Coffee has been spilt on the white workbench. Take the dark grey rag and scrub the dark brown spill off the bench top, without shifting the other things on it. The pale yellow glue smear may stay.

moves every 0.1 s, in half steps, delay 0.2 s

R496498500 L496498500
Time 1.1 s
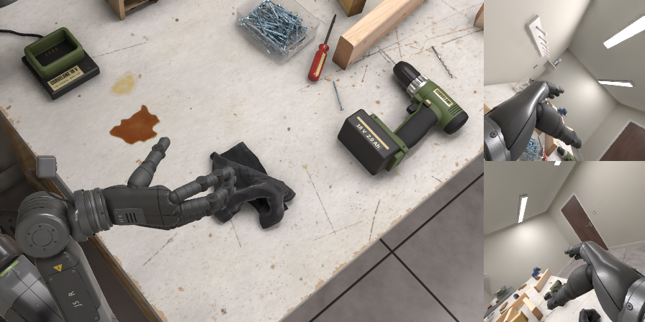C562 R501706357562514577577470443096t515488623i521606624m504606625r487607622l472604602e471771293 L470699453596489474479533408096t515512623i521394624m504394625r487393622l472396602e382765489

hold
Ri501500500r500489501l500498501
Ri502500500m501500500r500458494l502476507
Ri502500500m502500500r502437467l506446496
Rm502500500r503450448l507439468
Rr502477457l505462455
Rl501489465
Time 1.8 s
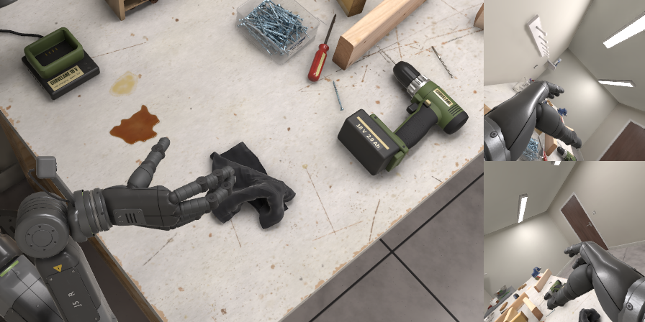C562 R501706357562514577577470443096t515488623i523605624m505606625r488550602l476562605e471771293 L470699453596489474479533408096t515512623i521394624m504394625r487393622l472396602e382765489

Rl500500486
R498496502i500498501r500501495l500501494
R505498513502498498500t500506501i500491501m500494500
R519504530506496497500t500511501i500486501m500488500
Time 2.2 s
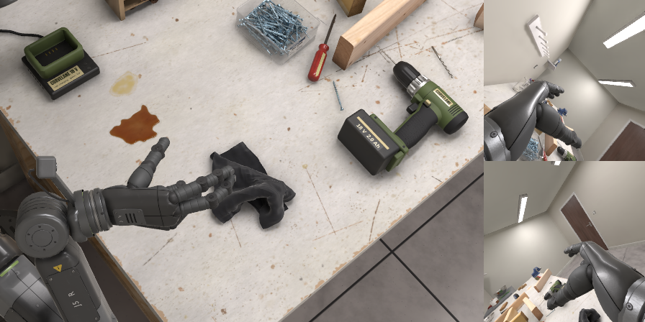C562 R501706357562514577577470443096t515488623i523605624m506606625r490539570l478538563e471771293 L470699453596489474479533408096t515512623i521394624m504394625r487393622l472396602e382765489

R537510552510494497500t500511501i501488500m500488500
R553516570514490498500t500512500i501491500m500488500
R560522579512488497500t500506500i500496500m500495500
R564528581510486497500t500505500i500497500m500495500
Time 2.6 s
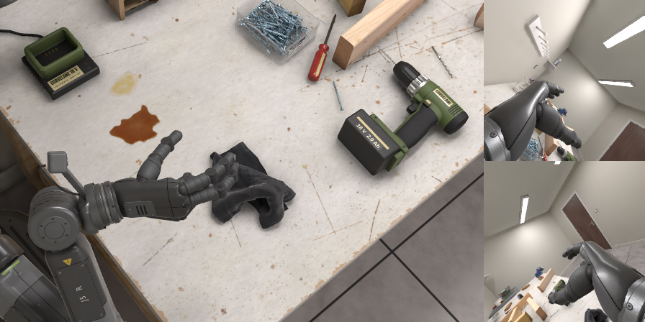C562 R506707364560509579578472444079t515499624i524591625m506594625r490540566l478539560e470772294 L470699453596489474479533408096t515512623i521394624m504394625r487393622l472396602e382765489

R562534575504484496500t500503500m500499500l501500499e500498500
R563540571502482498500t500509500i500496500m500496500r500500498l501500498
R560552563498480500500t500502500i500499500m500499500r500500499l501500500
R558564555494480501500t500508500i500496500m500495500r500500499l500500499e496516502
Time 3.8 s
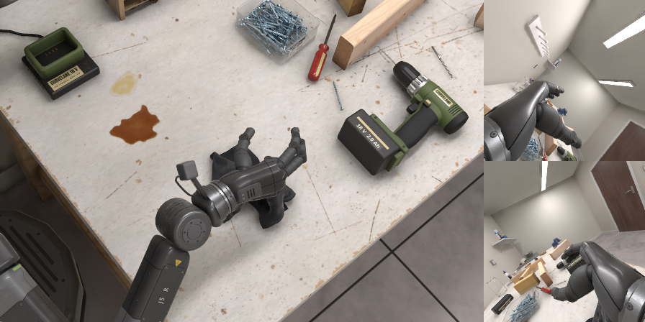C562 R534748387522526594595474485064t515507624i524586626m506586625r490540566l479539560e461777286 L470699453596489474479534408096t515512623i521394624m504394625r487393622l472396602e382765489

R492560463470478513500
R492554465470478513500
R491544469475482511500
R490532477481486510500
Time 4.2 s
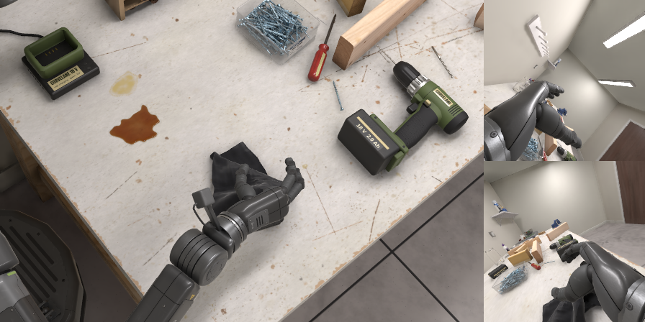C562 R533762379505545589598481504064t515507624i524586626m506586625r490540566l479539560e456773281 L470699453596489474479533408096t515512623i521394624m504394625r487393622l472396602e382765489

R492518485487490507500
R495506493
hold
hold
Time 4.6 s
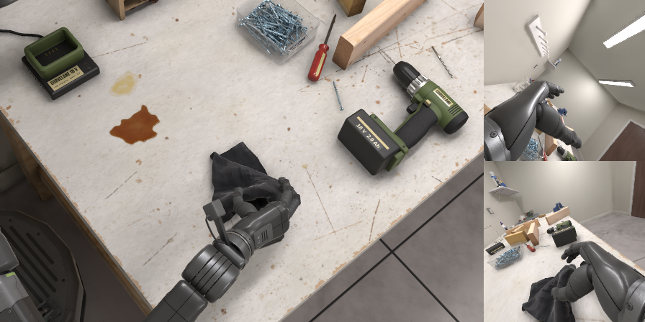C562 R532769374494556583598489514064t515507624i524586626m506586625r490540566l479539560e456773281 L470699453596489474479533408096t515512623i521394624m504394625r487393622l472396602e382765489

hold
hold
R496496502
R496494502
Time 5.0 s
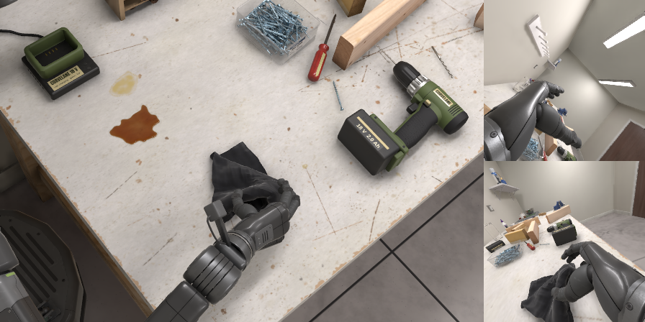C562 R532769374494556583598489514064t515507624i524586626m506586625r490540566l479539560e456773281 L470699453596489474479533408096t515512623i521394624m504394625r487393622l472396602e382765489

hold
hold
hold
R482508514496500500500e498490496
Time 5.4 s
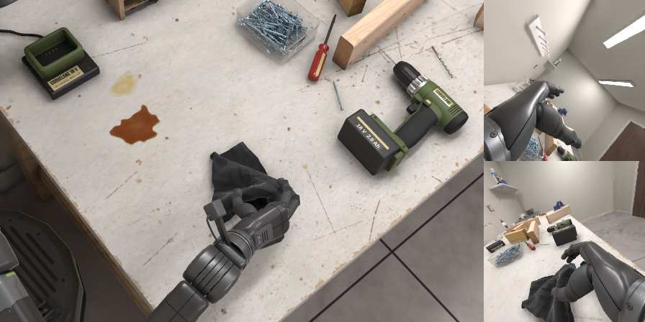C562 R532768375494556583598489514064t515507624i524586626m506586625r490540566l479539560e456773281 L470699453596489474479533408096t515512623i521394624m504394625r487393622l472396602e382765489

R471522529492500499500
R466540537488500499500
R472550531488500499500
R480550520490500499500
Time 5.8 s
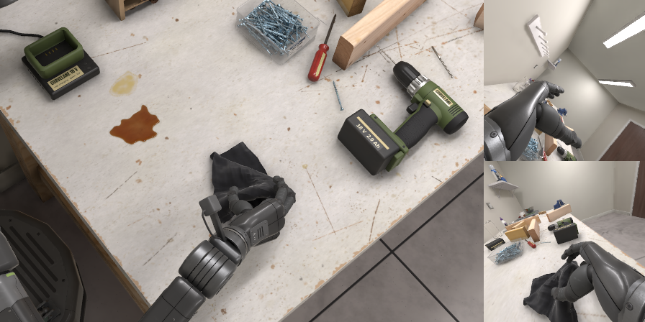C562 R528772378494559581598489515064t515507624i524586626m506586625r490540566l479539560e456771280 L470699453596489474479533408096t515512623i521394624m504394625r487393622l472396602e382765489

R487542511t500503500i500498500m500497500
R494532503496500500500t500505500i500496500m500495500
R496522502t500505500i500496500m500495500
R498510500t500505500i500495500m500495500
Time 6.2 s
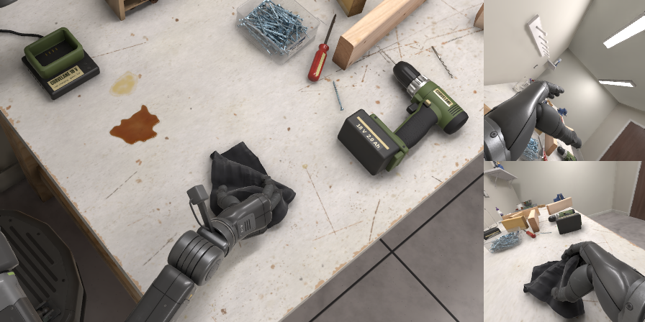C562 R525782382495563577598489515062t515508624i524585626m506585625r490540566l479539560e456771280 L470699453596489474479533408096t515512623i521394624m504394625r487393622l472396602e382765489

Rt500504500i500495500m500495500
Rt499504500i500495500m500495500
Rt499504500i500495500m500495500
Rt499504500i500495500m500495500
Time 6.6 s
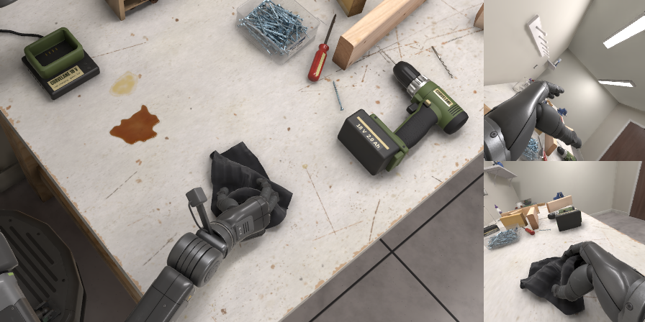C562 R525784382495564577598489516051t516513624i524579626m506579625r490540566l479539560e456771280 L470699453596489474479533408096t515512623i521394624m504394625r487393622l472396602e382765489

Rt499504500i500495500m500495500
R496498500498496496500t499504500i500494500m500494500
R498498500499492490500t499504500i500494500m500494500
R498498500501492490500t499505500i500494500m500494500
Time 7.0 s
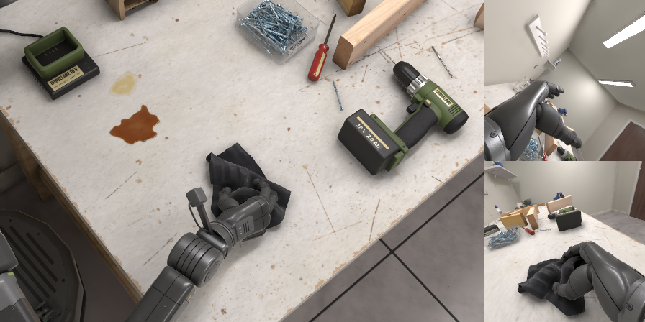C562 R525784382495564577598489516042t516517625i524573626m507575626r490540566l479539560e456772280 L470699453596489474479533408096t515512623i521394624m504394625r487393622l472396602e382765489

R498498500501494494500t499505500i500494500m500494500
R498500500501496494500t498505500i500494500m500494500
R498498500501496494500t498505500i500494500m500494500
R496498500501494492500t498505500i500494500m499494500
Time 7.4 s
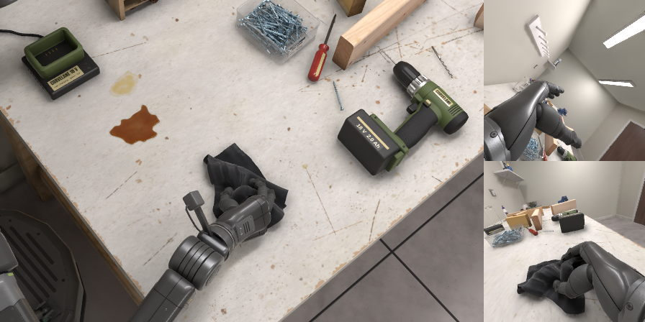C562 R525784382495564577597484520031t517521625i524566626m507569626r490540566l479539560e455772280 L470699453596489474479533408096t515512623i521394624m504394625r487393622l472396602e382765489

R498498502501494492500t498506500i500494500m499493500
R498500502501494492500t498506499i500494499m500493499
R498498502499494494500t498506499i500494499m500493499
Rt499506500i500494500m500493499
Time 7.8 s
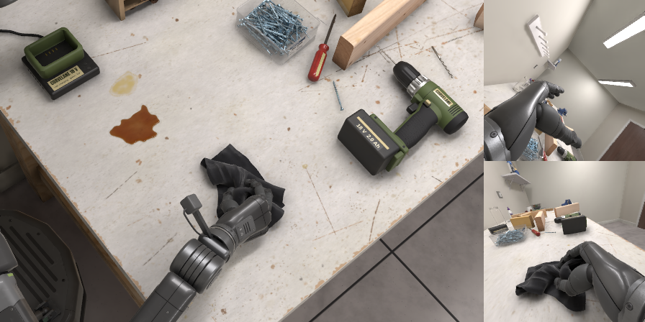C562 R525783382495564577595478524017t517528625i524558626m506561626r490540566l479539560e455773280 L470699453596489474479533408096t515512623i521394624m504394625r487393622l472396602e382765489

Rm500493499
R496498500t499505500i500495500m500493499
R496498500t499507499i500494498m500493499
Rt500507499m499493499
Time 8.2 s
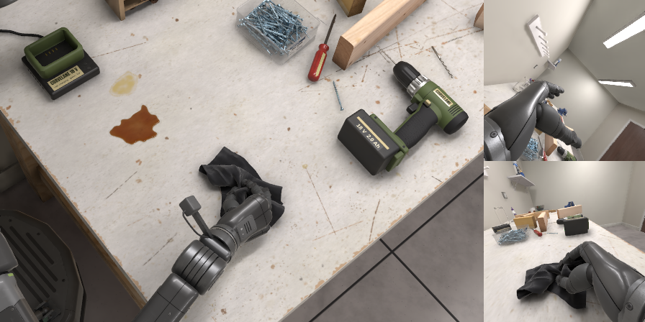C562 R525783382495564576594476526006t516533625i524552626m507556626r490540566l479539560e455773280 L470699453596489474479533408096t515512623i521394624m504394625r487393622l472396602e382765489

Rt500507500i499497499m499492499
Rt500507500m499497499
R498500502500500500500t500505499i499499500m499496498
Rt501514495i498495498m499490495r500500499l500500499
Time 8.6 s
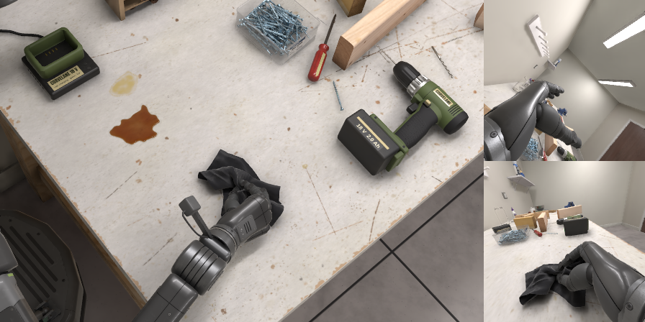C562 R525783382495564576593476526000t515536626i525549625m507552627r490540566l479539560e455773280 L470699453596489474479533408096t515512623i521394624m504394625r487393622l472396602e382765489

Rt502523491i496490496m498485493r500500497l500500497
R496498500t503530487i495487494m498483491l501500497
R496482502500496502500r500500497
R496464504500492504500i497486494r500500497l501501497
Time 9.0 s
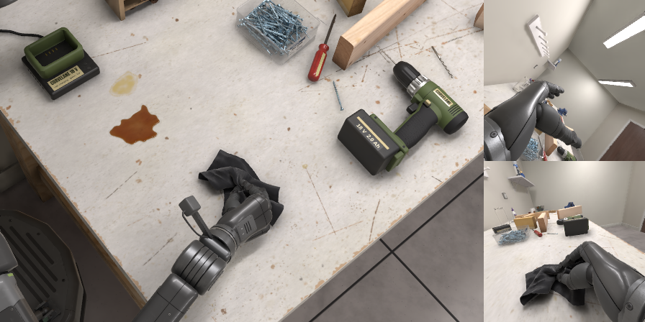C562 R525783382495564576593476526000t515537625i524549625m508551627r490540565l479539559e455773280 L470699453596489474479533408096t515512623i521394624m504394625r487393622l472396602e382765489

R491442511499486508500m497483491
R480430518497480510500r500500497l500500498
R464428534497476512500r500500497l500500498
R451432547497474512500l500500498
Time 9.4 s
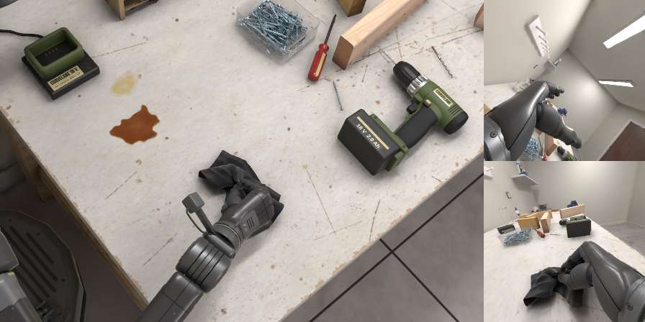C562 R524776383487564575592480533000t512537625i517549625m507551627r490540561l479540555e459769281 L470699453596489474479533408096t515512623i521394624m504394625r487393622l472396602e382765489

R439448560497472514500r500501497l500501498
R433464563497472514500l500501498
R428478567497474514500
R428488567498474514500r500501499l500501499
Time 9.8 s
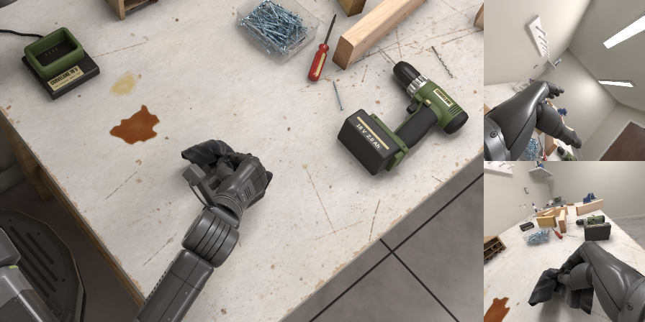C562 R513764393468564569586489550000t512536625i517549625m508550628r490540558l479540552e466757285 L470699453596489474479533408096t515512623i521394624m504394625r487393622l472396602e382765489

R426500568498474514500
R428508567497474514500r499502499e532434538
R440510556497478510500
R455508543499484508500
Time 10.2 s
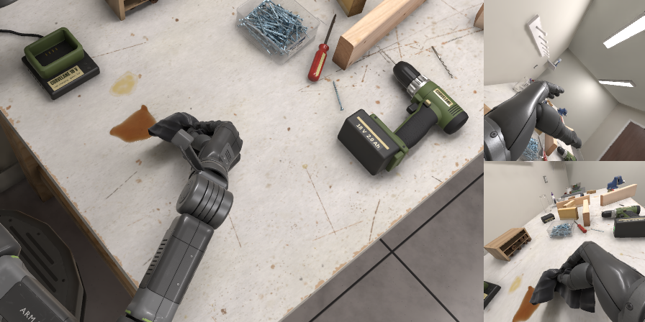C562 R498763406450562561576498565000t512536625i517549625m508550628r490542556l478542551e472744291 L470699453596489474479533408096t515512623i521394624m504394625r487393622l472396602e382765489

R473504523502492504500
R487500507500496502500
R496498500
hold
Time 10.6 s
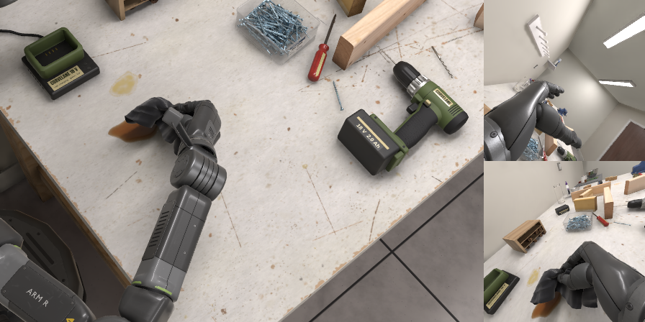C562 R490765413441560555569503572000t512536625i517549625m508550628r490543556l478542551e475739296 L470699453596489474479533408096t515512623i521394624m504394625r487393622l472396602e382765489

hold
hold
hold
hold
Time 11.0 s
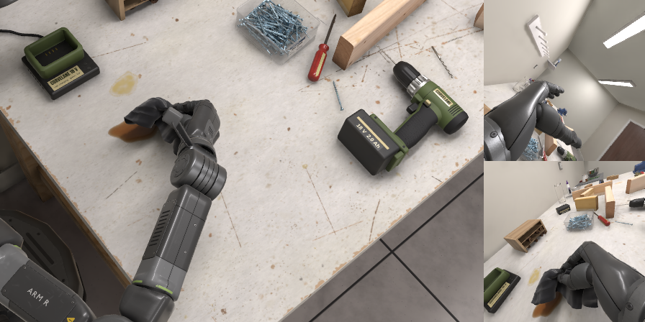C562 R491765413441560554569503572000t512536625i517549625m508550628r490543556l478542551e475739296 L470699453596489474479533408096t515512623i521394624m504394625r487393622l472396602e382765489

hold
R485518510t505529488i502488495m497485491
R471542523t505527489m497486491
R467568527t505526490i502489496m497486492
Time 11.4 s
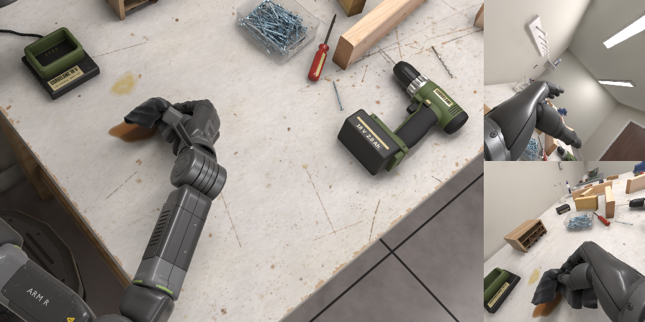C562 R491765413441560554569503572000t512536625i518549625m508550628r490543556l478542551e475739296 L470699453596489474479533408096t515512623i521394624m504394625r487393622l472396602e382765489

R474574521t504525491m498487492
R485566510t504524491i500490496
R490546503
R480522498500498500500t503523491i498491496m498488493
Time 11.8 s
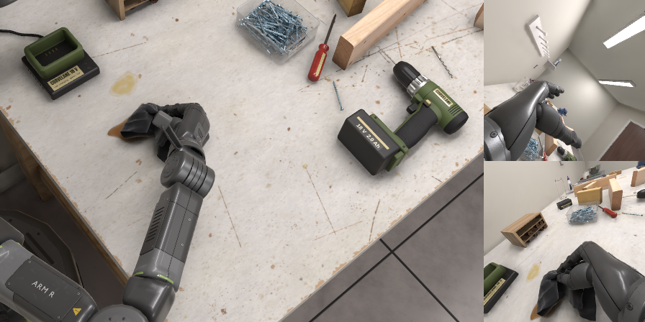C562 R485779418441560554569503572000t514537625i522548625m507550627r490543556l478542551e477738300 L470699453596489474479533408096t515512623i521394624m504394625r487393622l472396602e382765489

R462508494500494500500
R440504481498486500500
R425502468500480500500
R416500457500478500500t502523492
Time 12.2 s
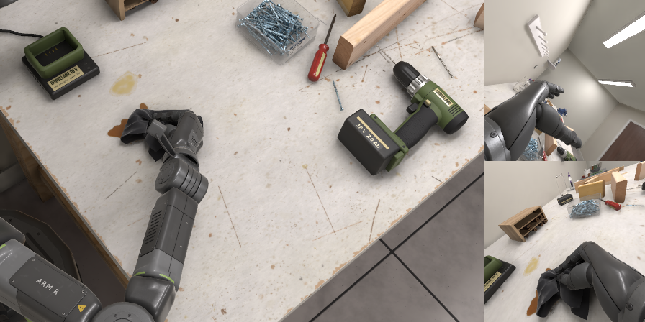C562 R481783417440559553567502574000t515536625i523546624m508550627r490543556l478542551e477740298 L470699453596489474479533408096t515512623i521394624m504394625r487393622l472396602e382765489

R416500455500478500500
R427500466498482500500
R444502482498486500500i497493497
R469502505498494500500
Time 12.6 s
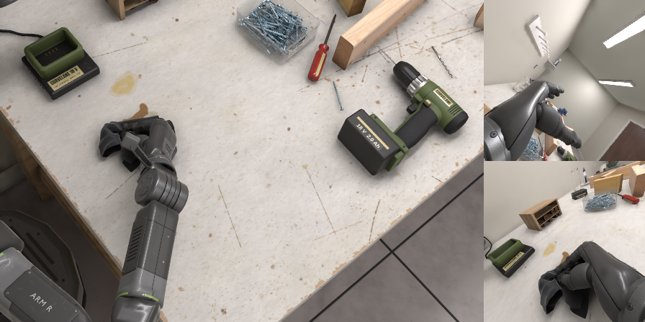C562 R468783410434559546558502582000t515536625i523546624m508550627r490543556l478542551e472747292 L470699453596489474479533408096t515512623i521394624m504394625r487393622l472396602e382765489

R497502526498504500500
R523502549498512502500
R543500567500520502500
R556500576500524500500
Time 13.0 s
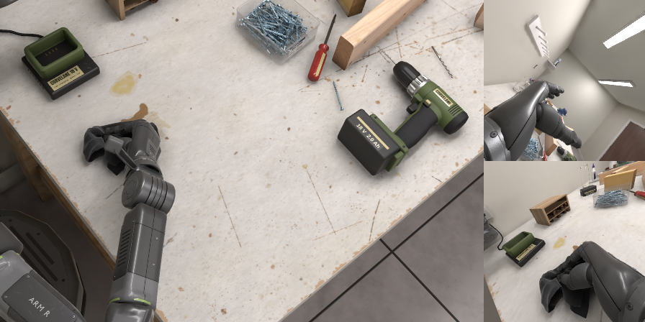C562 R462783411433560543555502583000t514536626i523547624m508550627r490543556l478542551e474743294 L470699453596489474479534408096t515512623i521394624m504394625r487393622l472396602e382765489

R556500574500524498500
R546500561500520498500
R530500543500514500500
R502500514500504500500
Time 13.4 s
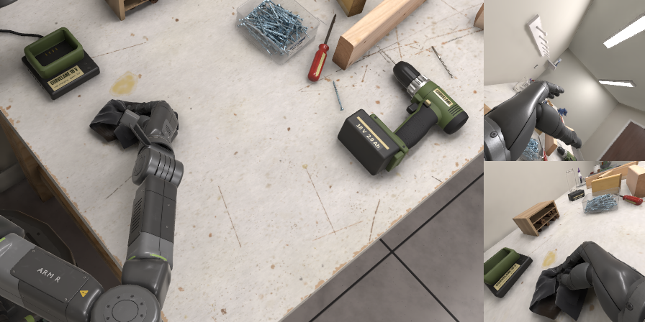C562 R473783426439560552567503574000t514536626i523547624m508550627r490543556l478542551e481729310 L470699453596489474479533408096t515512623i521394624m504394625r487393622l472396602e382765489

R479500490500496500500
R452500463500486500500
R434500443500480500500
R423500429500474500500
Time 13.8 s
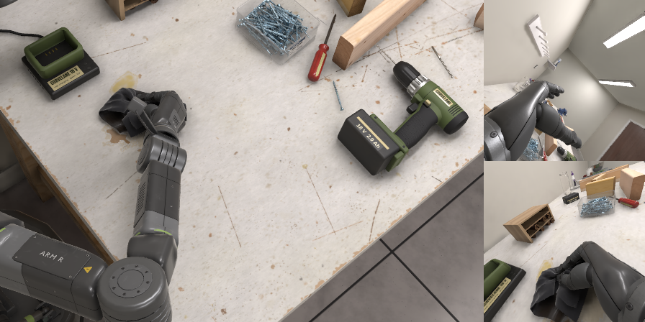C562 R473783428440559554568503573000t514536626i523547624m508550627r490543556l478542551e481730309 L470699453596489474479533408096t515512623i521394624m504394625r487393622l472396602e382765489

R423500429498474500500
R438500443498478500500
R460500461498486500500
R490500485500496500500
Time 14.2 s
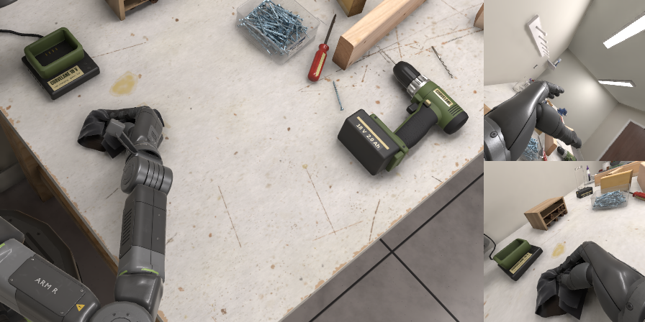C562 R459783414432559543556502583000t514536626i523547624m508550627r490543556l478542551e475742295 L470699453596489474479534408096t515512623i521394624m504394625r487393622l472396602e382765489

R519500508500504500500
R549500533498514500500
R571500552498520500500 L498498502
R582500559500524500500
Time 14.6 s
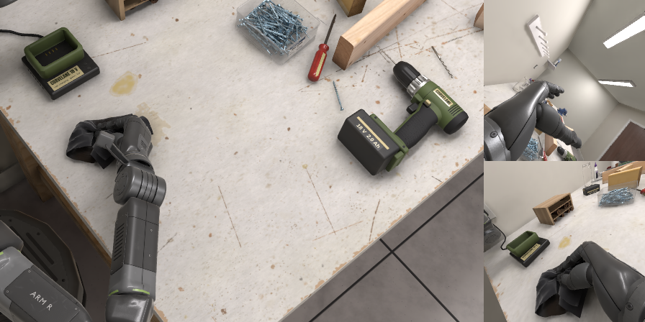C562 R459783413432559543554502584000t514536626i523547624m508550627r490543556l478542551e475741296 L470699453596489474479534408096t515512623i521394624m504394625r487393622l472396602e382765489

R582500559500526498500
R570500544500522498500
R550498523500514500500
R525500495500504500500
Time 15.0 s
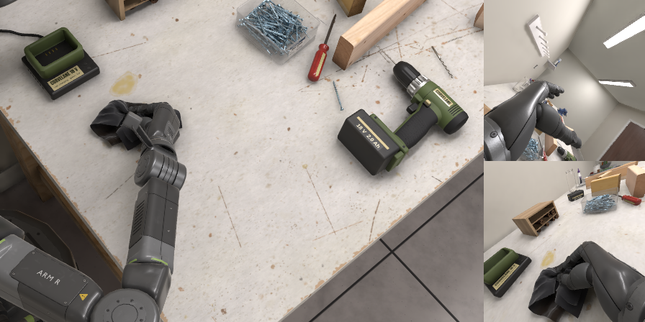C562 R473783423438559552566503575000t514536626i523547624m508550627r490543556l478542551e479734305 L470699453596489474479533408096t515512623i521394624m504394625r487393622l472396602e382765489

R497500468500496500500
R468500440500486498500
R448500422498478500500
R437500413498474500500
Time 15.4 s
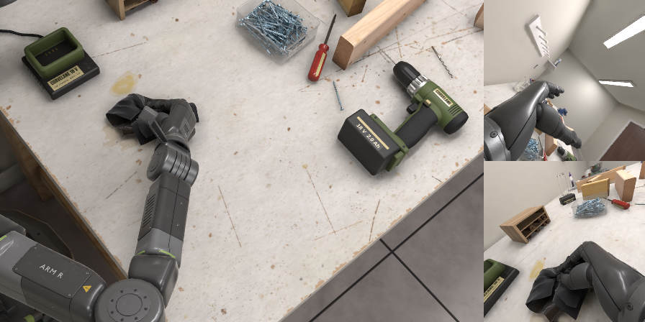C562 R479783423440559554569503573000t514536626i523547624m508550627r490543556l478542551e480735305 L470699454596489474479533408096t515512623i521394624m504394625r487393622l472396602e382765489

R439500415500474500500
R454500427500478500500
R472500445498484500500
R485500468
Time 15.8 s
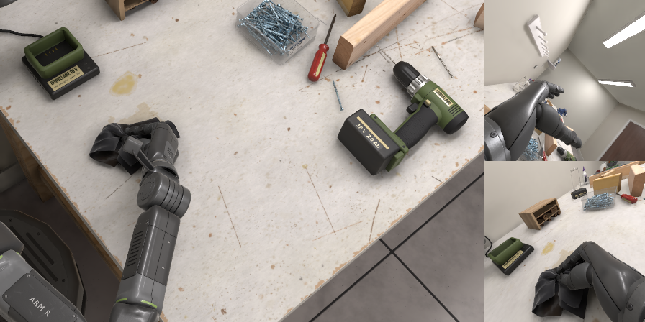C562 R469783407433560545557502582000t514537626i523547625m508550627r490543556l478542551e470750289 L470699453596489474479534408096t515512623i521394624m504394625r487393622l472396602e382765489

R491500487
hold
hold
hold
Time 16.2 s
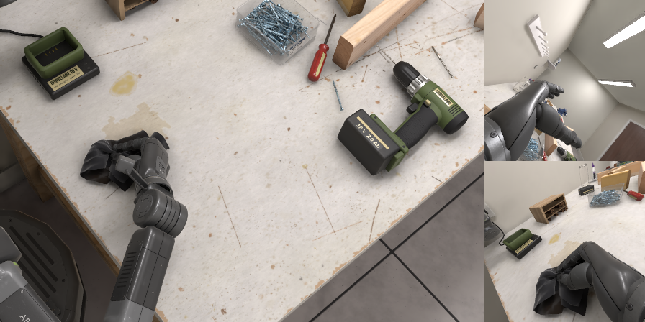C562 R465783400431560540552502586000t514537626i523547625m508550627r490543556l478542551e465757284 L470699453596489474479533408096t515512623i521394624m504394625r487393622l472396602e382765489

R505478494500506500500
R515456492500514500500
R538434484502524500500
R556426480502530502500e485514490
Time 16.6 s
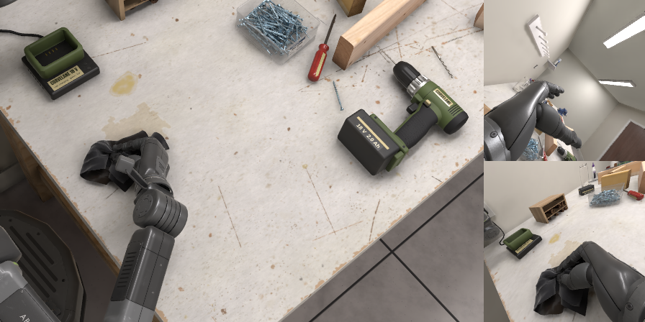C562 R466781399432560542554502584000t514536626i523547625m508550627r490543556l478542551e464759283 L470699453596489474479533408096t515512623i521394624m504394625r487393622l472396602e382765489

R577430474502534502500e487508491
R588444471500534500500
R594460470502536500500
R598470468502536500500
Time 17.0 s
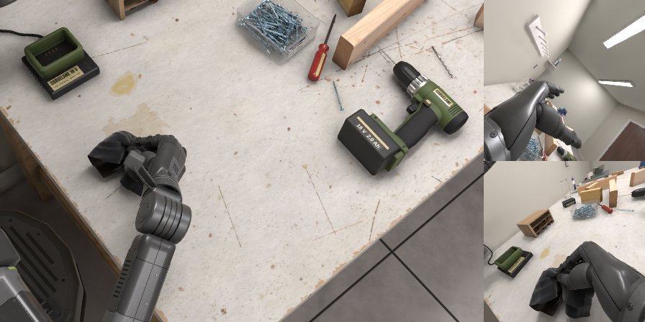C562 R477769396440559554568502573000t514536626i523547625m508550627r490543556l478542551e461761282 L470699453596489474479534408096t515512623i521394624m504394625r487393622l472396602e382765489

R600484467502536500500
R600496469500534500500
R602508469502536502500
R598518470502536500500
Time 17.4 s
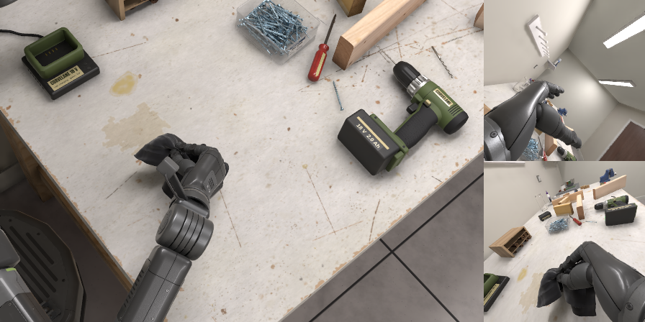C562 R501763389457558569586502552000t514536626i523547624m508550627r490543556l478542551e460763281 L470699453596489474479533408096t515512623i521394624m504394625r487393622l472396602e382765489

R592536472502536500500
R583548473500534500500e496494496
R565558479500530500500e496492496
R544556487500526500500
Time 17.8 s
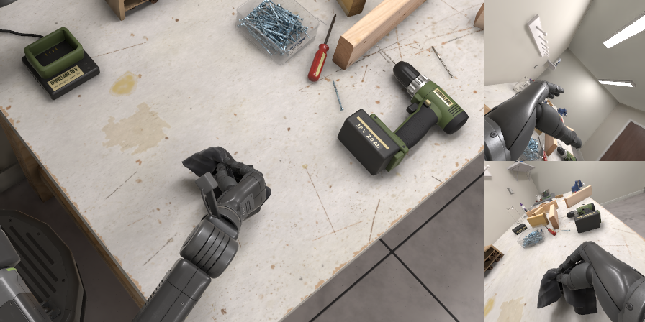C562 R521768384474556579595503530000t514536626i522547624m508550627r490543556l478542551e460762281 L470699453596489474479533408096t515512623i521394624m504394625r487393622l472396602e382765489

R523548492500520500500
R510536497500514500500
R500518498
hold
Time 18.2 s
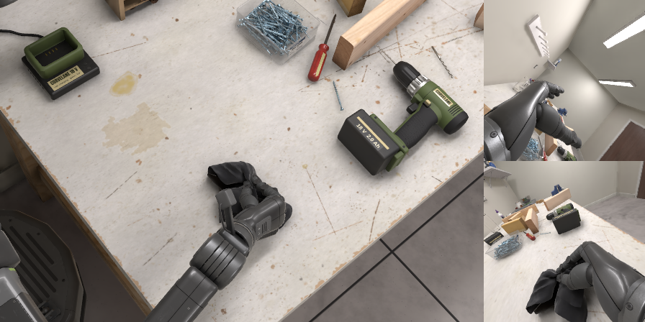C562 R530778381486556582599503515000t514536626i522547624m508550627r490543556l478542551e460762280 L470699453596489474479533408096t515512623i521394624m504394625r487393622l472396602e382765489

hold
hold
hold
Rm497489494
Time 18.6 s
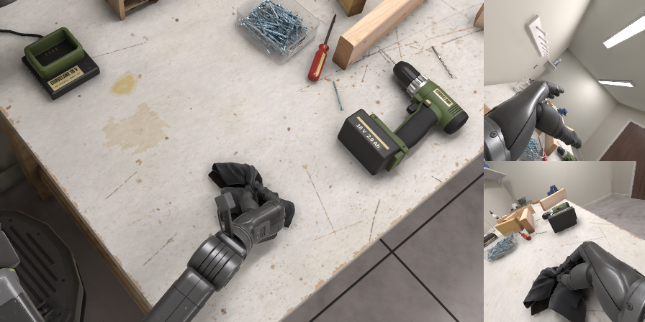C562 R531781381488556582599503512000t514536626i522547624m508550627r490543556l478542551e459762280 L470699453596489474479533408096t515512623i521394624m504394625r487393622l472396602e382765489

Rt502515494i500499499m498496496r500499502l500499501
Rt501501498i502512502m499507498r500499503l500499503
Rt501491499i502519501m498517499r500498508l501497506
Rt501489500i501521501m499517500r500499505l501498507
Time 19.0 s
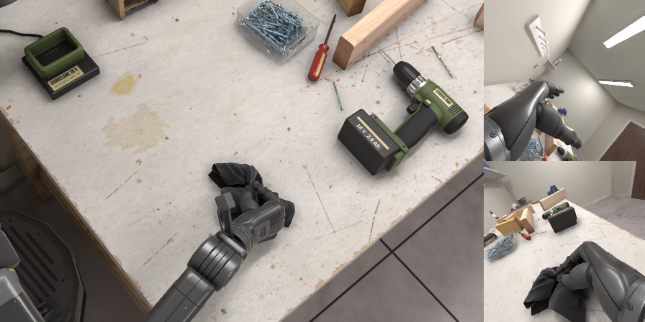C562 R531781381488556582599503512000t514536625i523547625m508550626r490542557l478541552e459762280 L470699453596489474479533408096t515512623i521394624m504394625r487393622l472396602e382765489

Rt500489500m499512500
Rt500496500i500506499m499504500r500500502
hold
R498494500t500499500m500501501r500500502
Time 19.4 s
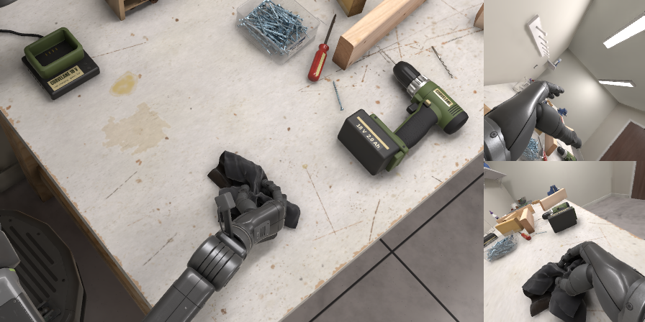C562 R531781381488556582599503512027t515526624i524568626m507568625r490541563l478539559e459762280 L470699453596489474479533408096t515512623i521394624m504394625r487393622l472396602e382765489

R498484500t500494500i500506500m500507500r500500502
R498468500t500488500i500512500m500515500
R498444496t500484500i500516500m500517500
R499424490t500482500i500517500m500517500
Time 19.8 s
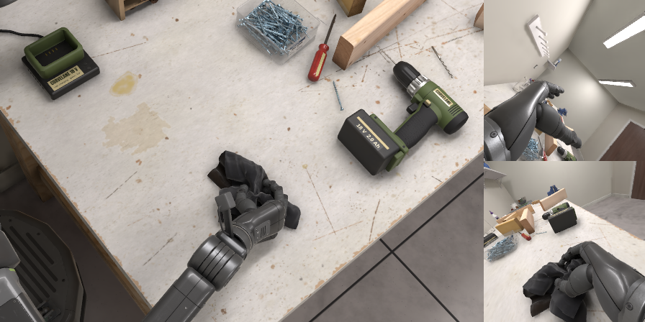C562 R531779381488556582599503512034t515523624i524571625m506572625r490540565l478539559e460762280 L470699453596489474479533408096t515512623i521394624m504394625r487393622l472396602e382765489

R501404476t500482500i500518500m500516500
R502396466t500483500i500516500m500515500
R500408464
R499430470
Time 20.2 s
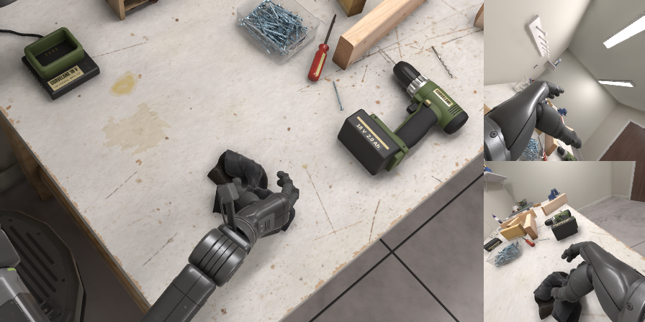C562 R531767378488556582599503512072t515504625i524591626m506591626r490540566l478539559e460762281 L470699453596489474479533408096t515512623i521394624m504394625r487393622l472396602e382765489

R500460482
hold
hold
R496498502
